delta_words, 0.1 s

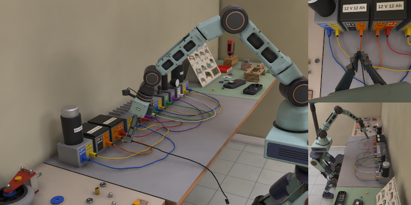R -119 574 1243, -36 93 9, 23 0 97, 12. Base. Camera 661, -1 33 95, 100 3 0

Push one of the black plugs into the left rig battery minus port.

R left 46 down 5 near 6 cw 9 tipleft 1 close 12 B500500500
